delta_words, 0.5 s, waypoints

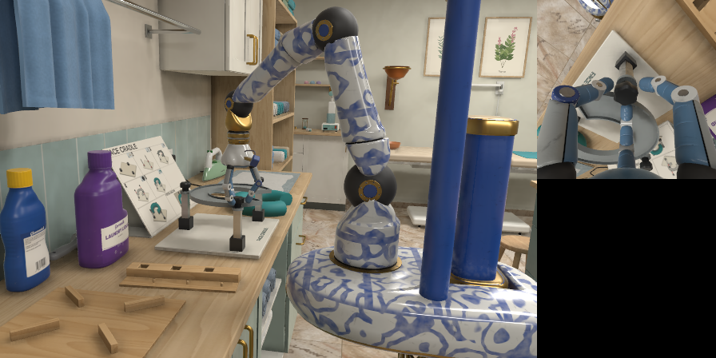R -77 290 1160, 0 100 0, -100 0 -3, 39, tips 0 -27 147, 24 14 147, -23 14 147. Base. Camera 452, 0 20 98, 100 -2 0

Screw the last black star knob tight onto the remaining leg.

R down 1 ccw 41 close 12t500506500i495497500m505497500 B500500500
